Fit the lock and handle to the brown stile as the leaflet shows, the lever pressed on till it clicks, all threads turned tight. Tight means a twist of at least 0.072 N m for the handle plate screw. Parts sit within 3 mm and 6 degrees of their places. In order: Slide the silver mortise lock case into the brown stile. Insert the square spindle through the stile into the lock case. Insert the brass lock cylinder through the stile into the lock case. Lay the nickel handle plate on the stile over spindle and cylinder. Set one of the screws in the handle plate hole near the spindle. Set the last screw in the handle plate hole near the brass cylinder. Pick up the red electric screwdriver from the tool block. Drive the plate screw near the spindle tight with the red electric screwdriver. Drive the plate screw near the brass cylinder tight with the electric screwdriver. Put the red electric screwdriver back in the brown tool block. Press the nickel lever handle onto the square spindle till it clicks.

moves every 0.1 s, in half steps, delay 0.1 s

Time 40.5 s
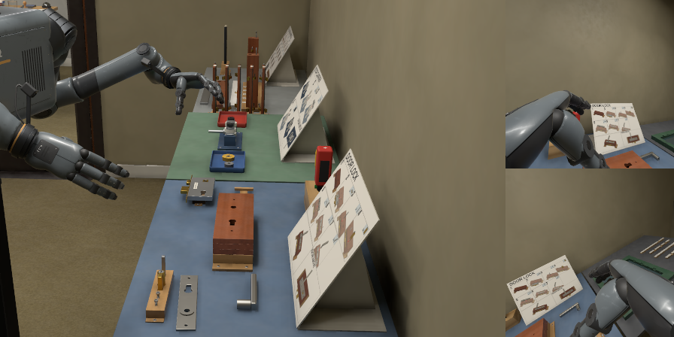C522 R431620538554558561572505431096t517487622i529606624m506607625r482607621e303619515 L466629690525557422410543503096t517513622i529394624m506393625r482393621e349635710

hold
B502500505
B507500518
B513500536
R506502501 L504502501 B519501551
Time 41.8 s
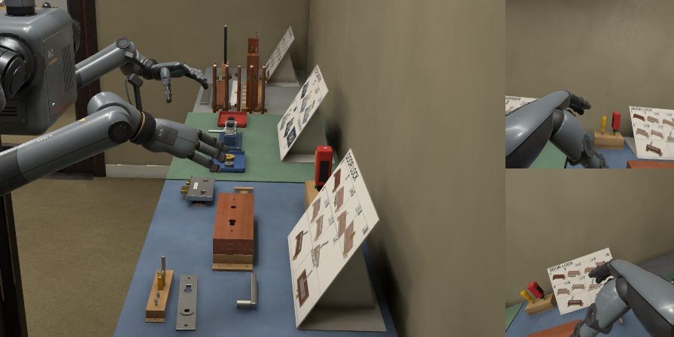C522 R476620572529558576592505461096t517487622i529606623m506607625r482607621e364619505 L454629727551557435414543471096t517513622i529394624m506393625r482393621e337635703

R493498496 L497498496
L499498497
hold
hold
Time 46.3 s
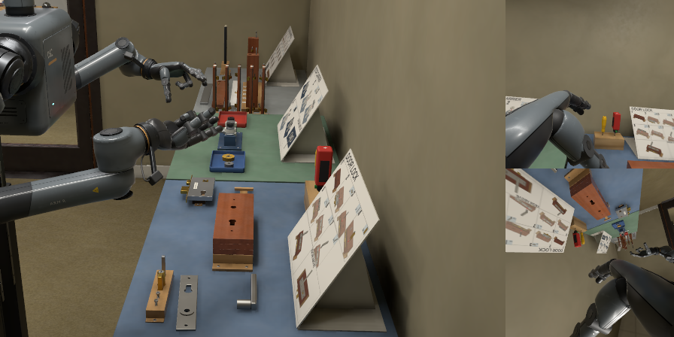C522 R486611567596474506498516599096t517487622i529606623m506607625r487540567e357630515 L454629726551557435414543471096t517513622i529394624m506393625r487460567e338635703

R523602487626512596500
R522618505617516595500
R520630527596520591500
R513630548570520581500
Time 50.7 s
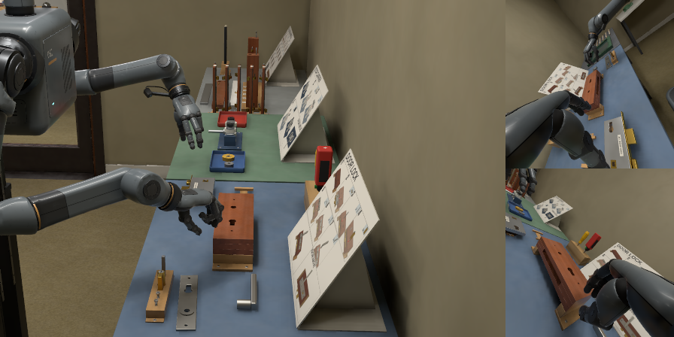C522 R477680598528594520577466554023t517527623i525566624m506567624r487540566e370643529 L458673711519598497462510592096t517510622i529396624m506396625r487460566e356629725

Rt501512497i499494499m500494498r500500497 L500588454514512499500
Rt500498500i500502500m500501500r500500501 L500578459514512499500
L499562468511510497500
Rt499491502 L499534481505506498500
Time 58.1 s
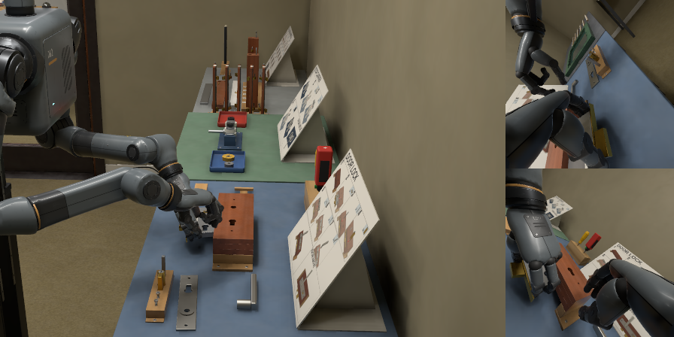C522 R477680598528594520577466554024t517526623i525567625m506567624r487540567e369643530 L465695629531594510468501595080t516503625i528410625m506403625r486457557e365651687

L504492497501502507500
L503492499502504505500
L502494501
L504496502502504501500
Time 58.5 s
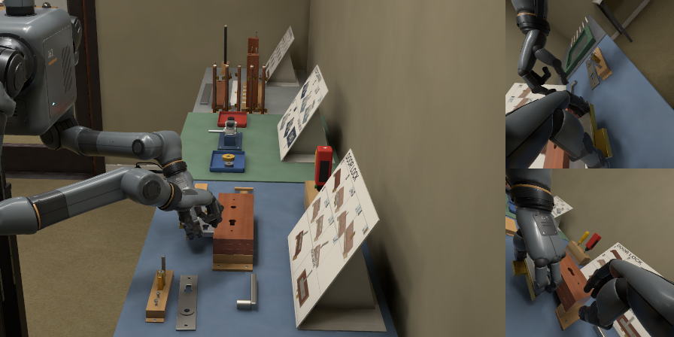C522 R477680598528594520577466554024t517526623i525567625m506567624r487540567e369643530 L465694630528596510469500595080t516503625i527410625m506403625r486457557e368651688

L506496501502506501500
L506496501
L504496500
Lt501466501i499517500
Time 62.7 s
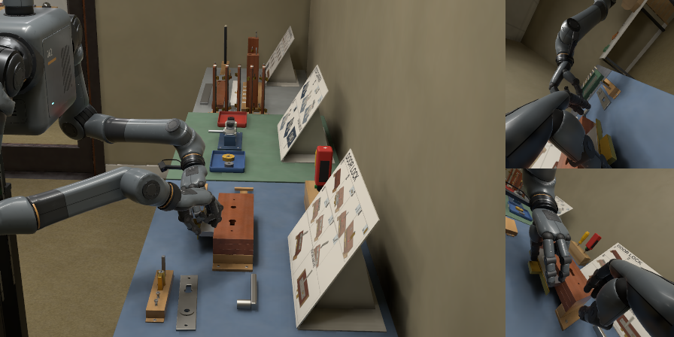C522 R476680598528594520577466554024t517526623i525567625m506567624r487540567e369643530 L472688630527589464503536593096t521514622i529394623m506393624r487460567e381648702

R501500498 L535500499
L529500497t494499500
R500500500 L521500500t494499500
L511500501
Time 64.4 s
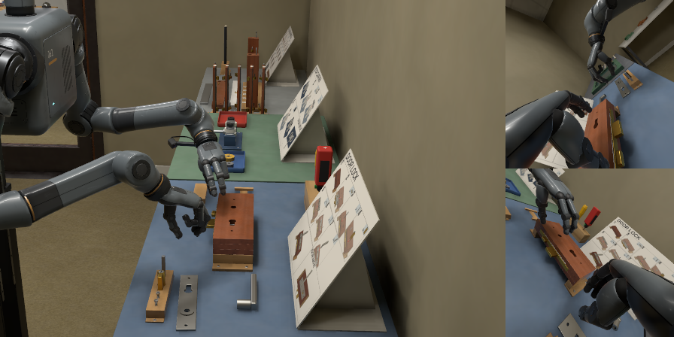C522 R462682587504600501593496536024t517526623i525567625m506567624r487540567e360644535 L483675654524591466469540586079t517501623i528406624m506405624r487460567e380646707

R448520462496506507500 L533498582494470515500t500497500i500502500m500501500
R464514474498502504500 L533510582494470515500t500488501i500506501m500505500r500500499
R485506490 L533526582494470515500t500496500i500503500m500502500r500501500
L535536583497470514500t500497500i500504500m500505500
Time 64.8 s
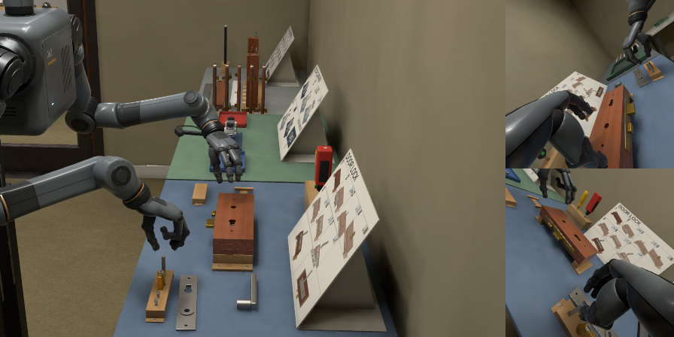C522 R453684581501600499594500533024t517526623i525567625m506567624r487540567e352641532 L490676670521592467449539576068t517494624i527410625m506409624r487460567e382645709

L534542580497470514500t500491500i500505500m500505500r500500499
L531540574495472513500t500501500i500501500m500502500r500499500
L525534563496476511500m500501500
L516524543498482508500r500500501
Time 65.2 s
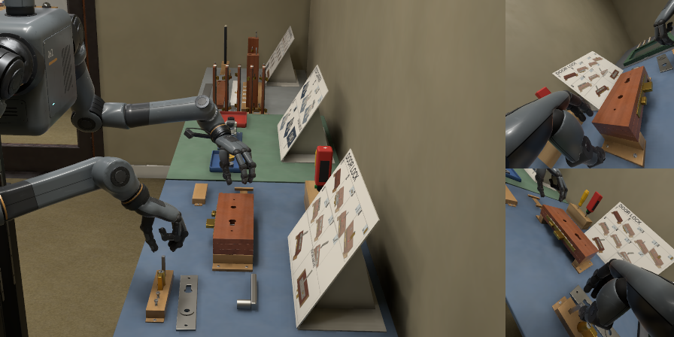C522 R453685582500600499594500533024t517526623i525567625m506567624r487540567e352641532 L497686689517593467428535560062t517491624i527414625m506413624r487459566e386644710

L507510517i500499500
hold
hold
hold
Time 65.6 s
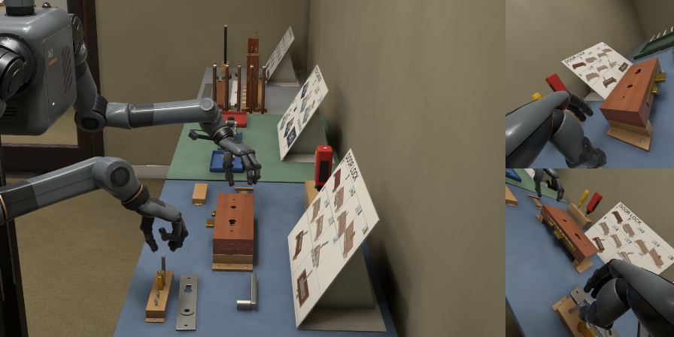C522 R453685582500600499594500533024t517526623i525567625m506567624r487540567e352641532 L498687691517593468426534558064t517494624i527413625m506413624r487460567e386644710

L500500500
R500504500
R498518499
R498532499501498503500
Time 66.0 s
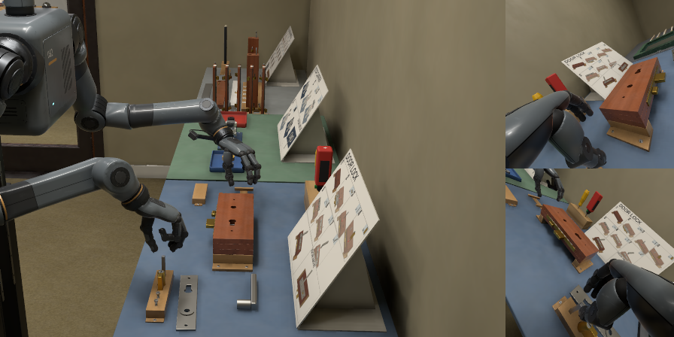C522 R453687581500600499594500533024t517526623i525567625m506567624r487540567e352641533 L498687691517593468426534558064t517494624i527413625m506413624r487460567e386644710

R498534499
R501530498
R500518500
hold
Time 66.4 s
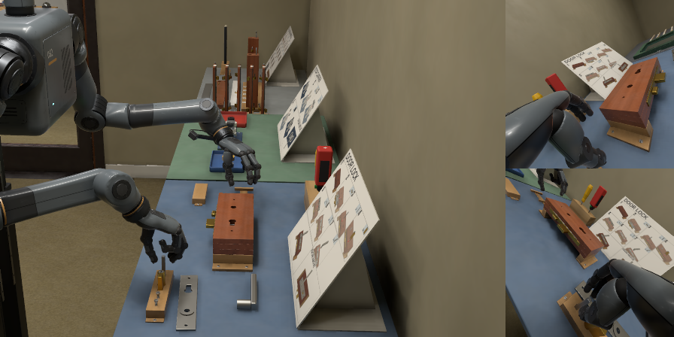C522 R453693581499600499594501534024t517526623i525567625m506567624r487540567e352641533 L498687691517593468426534558064t517494624i527413625m506413624r487460567e386644710

hold
Rt500503500i500496499m500498500
Rt500505500i499494499m500496500
Rt500505500i499495500
Rt500504500i500496500m500496500
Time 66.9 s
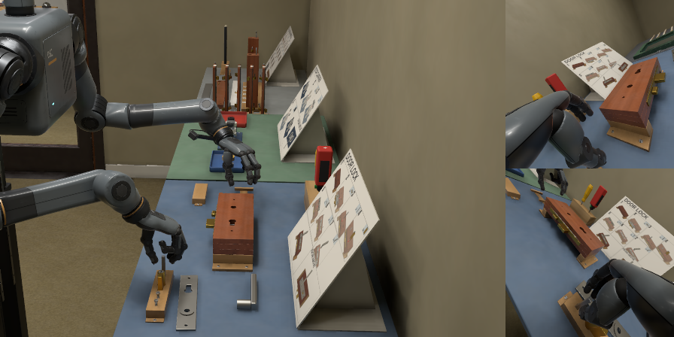C522 R453693581499600499594501534018t517529623i525563624m506564624r487540567e352641533 L498687691517593468426534558064t517494624i527413625m506413624r487460567e386644710

Rt500504500i500496500m500496500
Rt500504500i500495500m500496500
Rt500504500m500496500
Rt500504500i500496500m500496500
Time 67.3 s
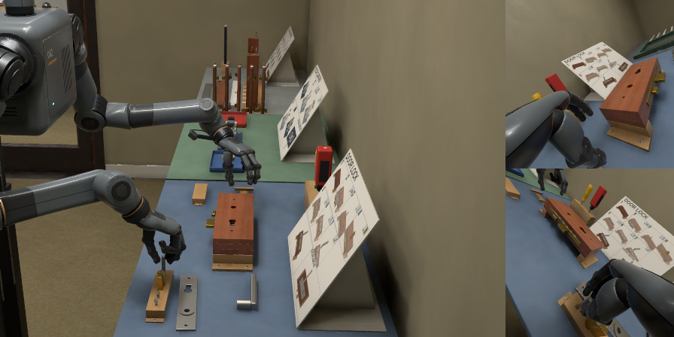C522 R453692581499600499594501534009t517534623i524558625m506560624r487540567e352641533 L498687691517593468426534558064t517494624i527413625m506413624r487460567e386644710

Rt500504500i500495500m500496500
Rt500504500i500495500m500496500
Rt500502500m500495500
Rt500503499i500499499m500499499
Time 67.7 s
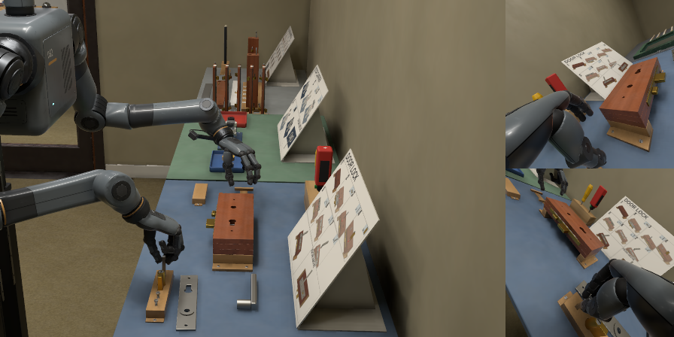C522 R453692581499600500594501534001t517537624i524553625m506556625r487540567e352641533 L498687691517593468426534558064t517494624i527413625m506413624r487460567e386644710

Rt501507497i500498498m500498498r500500498
Rt501511496i500497498m500497497r500500497
hold
Rm500495498r500500497
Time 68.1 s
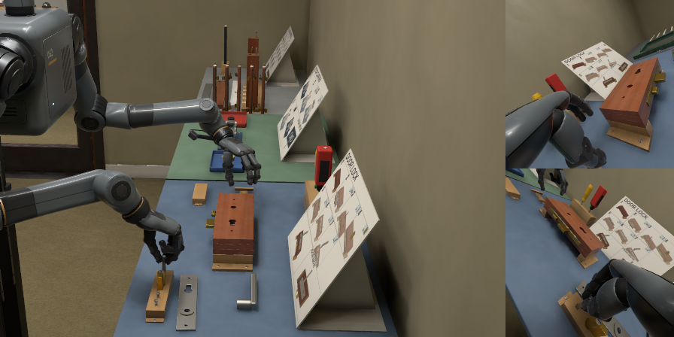C522 R453693581499600499594501534000t517539623i524553624m506556624r487540564e352641533 L498687691517593468426534558064t517494624i527413625m506413624r487460567e386644710

Rr500500497
Rt500508498
Rr500500497
R500496500
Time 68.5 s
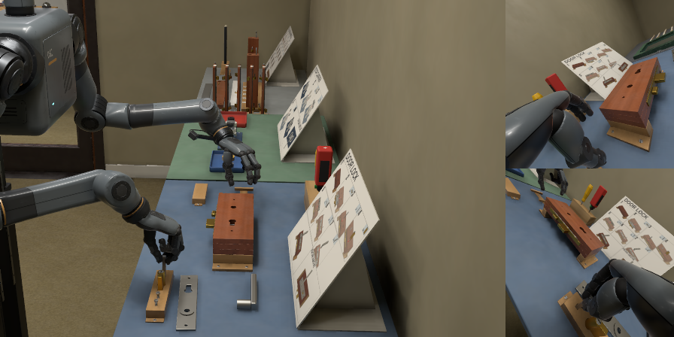C522 R453693581499600499594501534000t517539623i524552624m506556624r487540561e352641533 L498687691517593468426534558064t517494624i527413625m506413624r487460567e386644710

R502476501
R505454507m500494497r500501498
R519446533
R534448559500498500500
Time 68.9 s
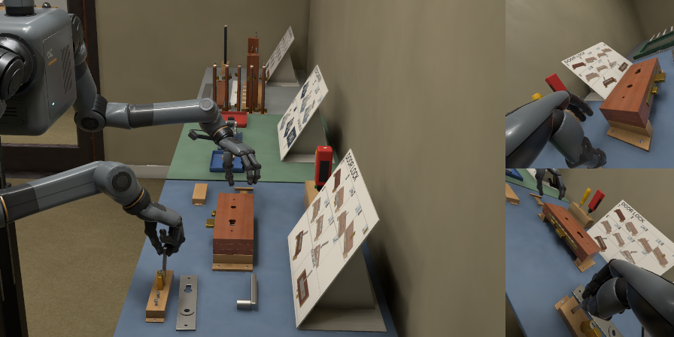C522 R456683586499600500594501534000t517539623i524552624m506556624r487541558e355643534 L498687691517593468426534558064t517494624i527413625m506413624r487460567e386644710

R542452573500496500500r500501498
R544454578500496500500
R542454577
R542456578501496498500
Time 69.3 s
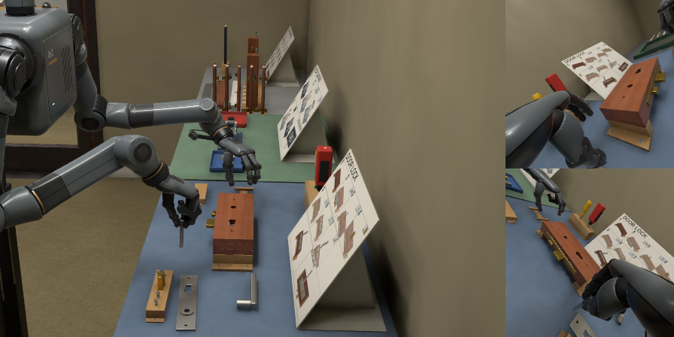C522 R466673604499600500593501536000t517539623i524552624m506556624r487542556e372649543 L498687691517593468426534558064t517494624i527413625m506413624r487460567e386644710

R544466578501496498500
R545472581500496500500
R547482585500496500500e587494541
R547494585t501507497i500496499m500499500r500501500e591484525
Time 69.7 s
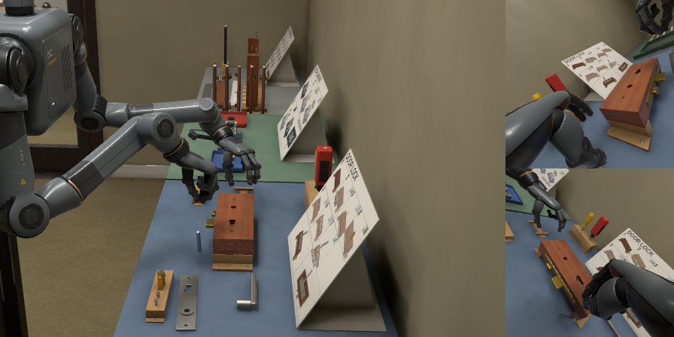C522 R476668622499600499592501539000t516542623i524553624m506552622r487542556e391650554 L498687691517593468426534558064t517494624i527413625m506413624r487460567e386644710

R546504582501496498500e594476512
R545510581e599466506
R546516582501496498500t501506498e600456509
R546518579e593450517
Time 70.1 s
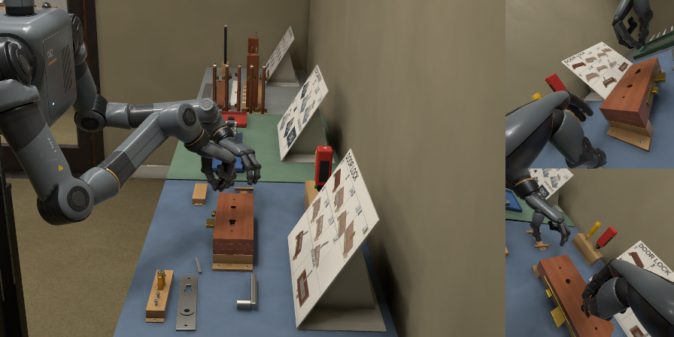C522 R487670640500600499591500541000t516542622i524552624m506552623r486543556e413643557 L498687691517593468426534558064t517494624i527413625m506413624r487460567e386644710

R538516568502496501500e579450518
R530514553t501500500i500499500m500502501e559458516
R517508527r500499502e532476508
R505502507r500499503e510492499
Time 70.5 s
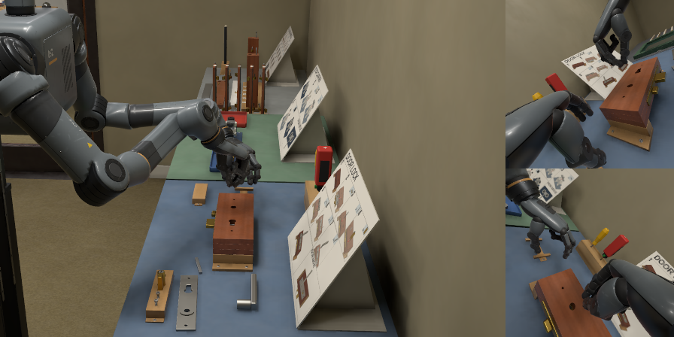C522 R493672650499600499590501543000t517541623i524553625m506554623r486542557e427634562 L498687691517593468426534558064t517494624i527413625m506413624r487460567e386644710

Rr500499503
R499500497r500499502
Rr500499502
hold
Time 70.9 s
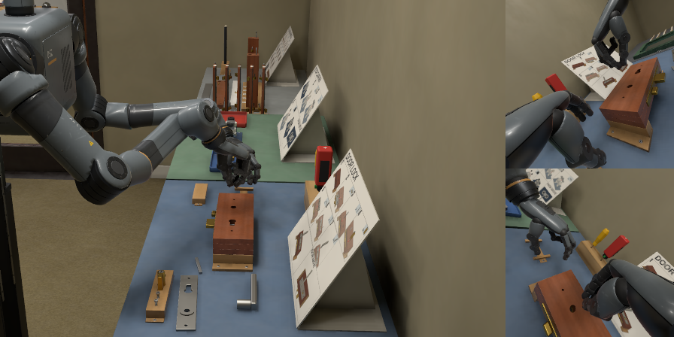C522 R492672650500600500590500543000t517540623i524553625m506554623r487541560e427634561 L498687691517593468426534558064t517494624i527413625m506413624r487460567e386644710

Rt501500500i500501500m500499500
Rt500489503i501515503m500494493
Rt499475504i503534504m500486476r500500502
Rt500460502i504539502m500489461r500499504
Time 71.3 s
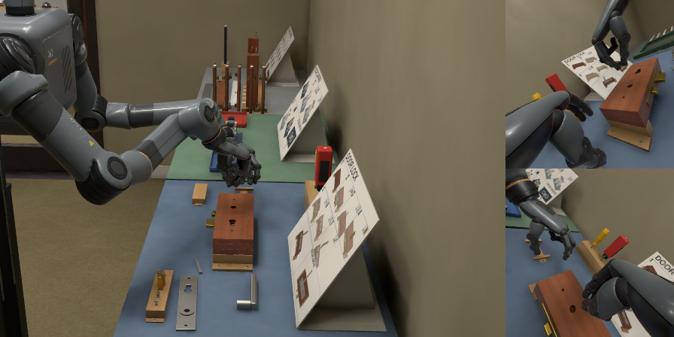C522 R492672650500600500590500543017t516525626i526575629m506543608r487541562e427634561 L498687691517593468426534558064t517494624i527413625m506413624r487460567e386644710

Rt501462499i504537497m500497461r500499505
Rt501469495i503523495m500502477
Rt500482496r500500502
Rm500501497
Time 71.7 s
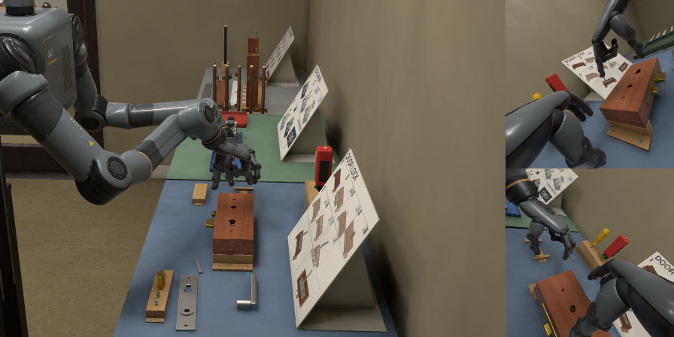C522 R493672650500600500590500543068t517489622i529604624m506543577r487540566e427634561 L498687691517593468426534558064t517494624i527413625m506413624r487460567e386644710

hold
Rm500501498
R498500487501502498500t500501500i500496501
R495498468501504498500t500503501i500497501
R494496449502506501500t500508502i499494502
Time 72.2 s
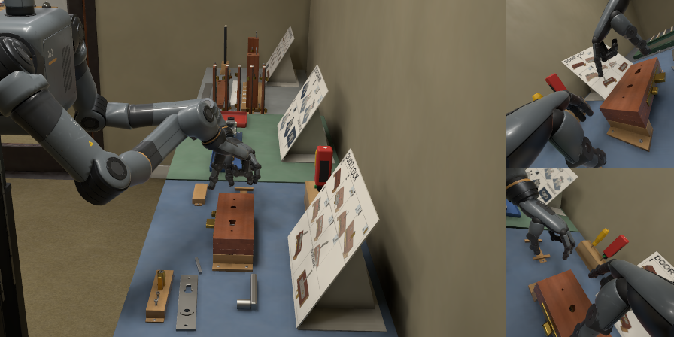C522 R492672648500600500591500542069t517488622i529603624m506544575r487540566e425635558 L498687691517593468426534558064t517494624i527413625m506413624r487460567e386644710

R491496436501506503500t500505502i500496501
R489498428501508503500t500507501i499494501
R490496426502508501500i500496500
R490496426500508500500t500504500i500497500
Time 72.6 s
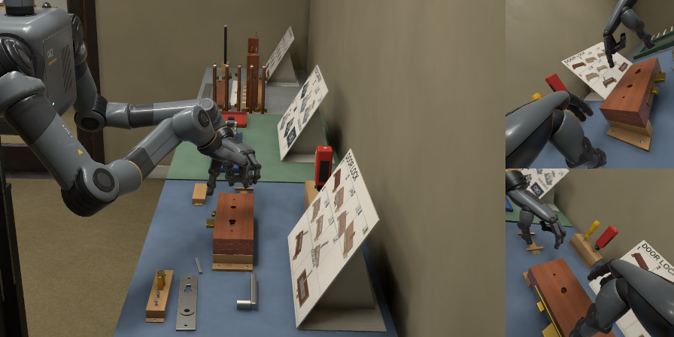C522 R490672634500600501593500537058t517495624i528597626m506544575r487540566e419637547 L498687691517593468426534558064t517494624i527413625m506413624r487460567e386644710

R491496425500508500500t500503499i500497499e471498444
R488496425501510503500t500504500i500496500e469494444
R486496424501512503500t500504500e465496447
R486498424501512503500t500506497i500495498
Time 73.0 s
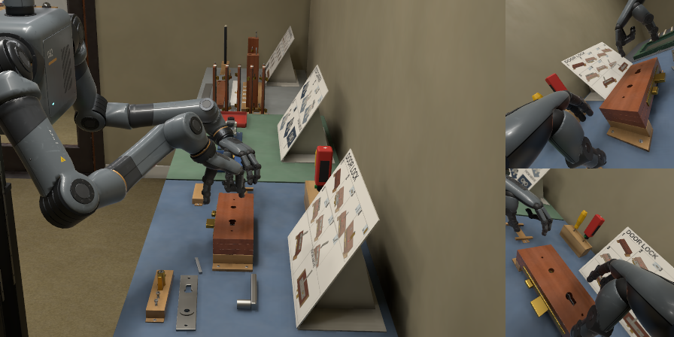C522 R488670617499600502595500530052t517500624i528592625m506544575r487540566e412636534 L498687691517593468426534558064t517494624i527413625m506413624r487460567e386644710

R485500423502514501500
R481500426502516501500t500505493i500492490
R479506429501518503500t500504493i500496493
R479514434503520504500t500509488i500492488
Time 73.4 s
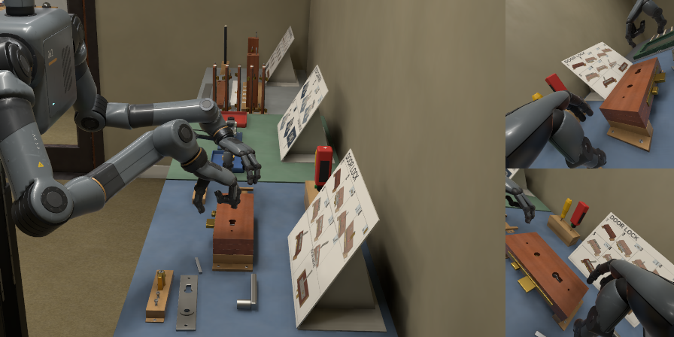C522 R484670600499600504598500519041t517507619i527584620m506544575r487540566e401636525 L498687691517593468426534558064t517494624i527413625m506413624r487460567e386644710

R476524439504522502500t500504493i500496493
R476538455502520501500t500508493i500492493
R482558483502516501500t500504497i500496497
R485570506502514501500t499509498i499492499e477518517
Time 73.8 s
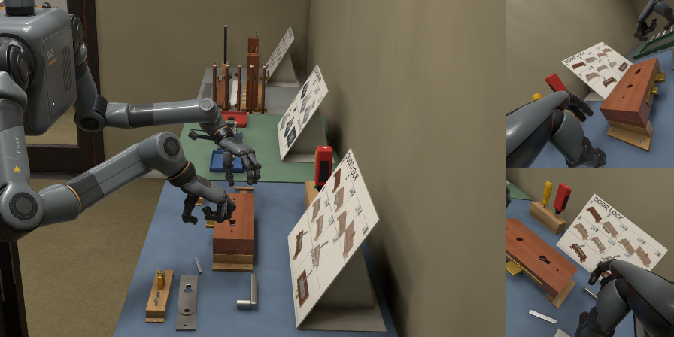C522 R479677589498600506600501504029t518515609i527577610m506544575r487540566e390637522 L498687691517593468426534558064t517494624i527413625m506413624r487460567e386644710

R487572516502512501500t500506499
R489572517502510501500t500510499
R489566517502510501500i499495500
R490560515500508500500t500501500i500495500
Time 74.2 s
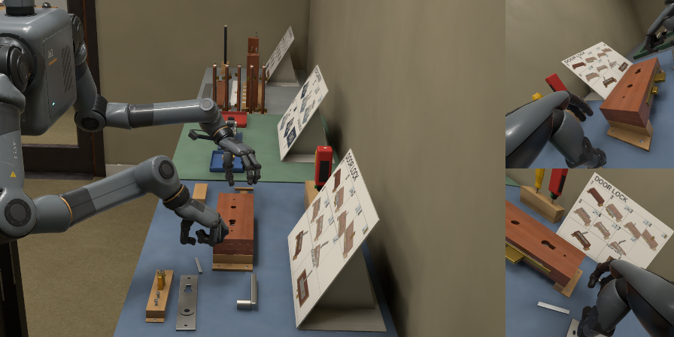C522 R476693592498600508600502495017t517524608i526570609m506544575r487540566e387642528 L498687691517593468426534558064t517494624i527413625m506413624r487460567e386644710

R492554514500506500500t500499500
R495536509500506500500t500499500
R497516505t500502500
Rt500501500i500498499m500500499
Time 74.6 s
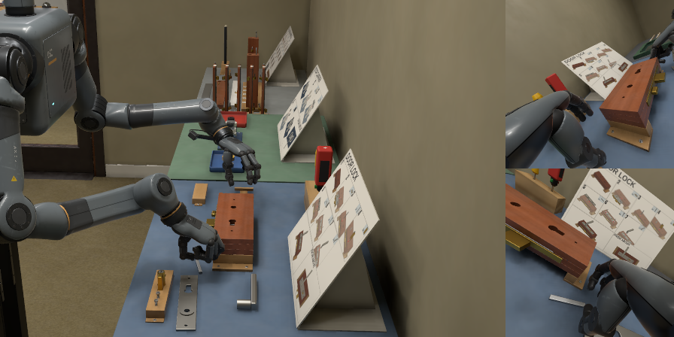C522 R474703594498600508599503490013t517525607i526566609m506544575r487540566e385644532 L498687691517593468426534558064t517494624i527413625m506413624r487460567e386644710

Rt500501500i500500499m500500499
Rt500501500m500499500
Ri500501500m500500501
R498502499
R499514497
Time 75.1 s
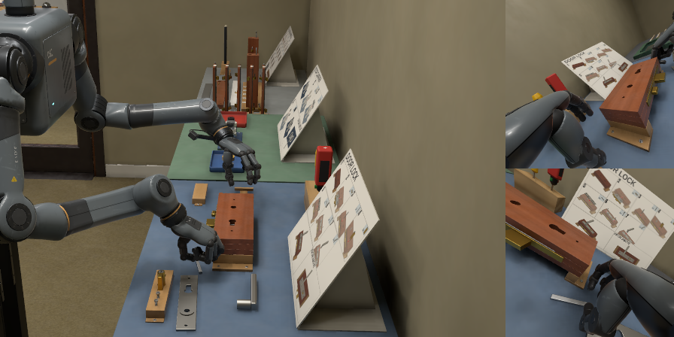C522 R474703595498600508599503490011t518527608i526565608m506544575r487540566e385644532 L498687691517593468426534558064t517494624i527413625m506413624r487460567e386644710

R500526496500498500500
R501524498
R500518500e504498500
R500516500
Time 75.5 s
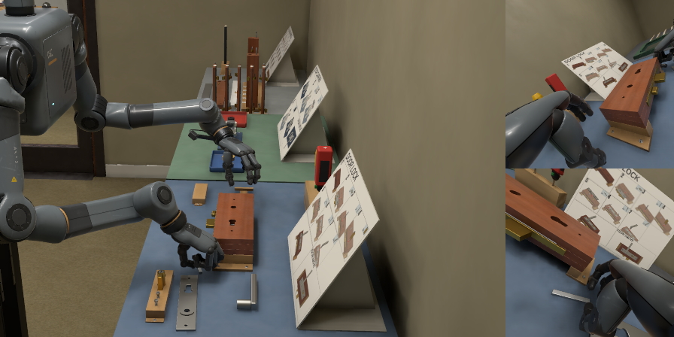C522 R474709594498600508600503491011t518527608i526565609m506544575r487540566e385644532 L498687691517593468426534558064t517494624i527413625m506413624r487460567e386644710

R500514500
R500514500
R500512500
hold
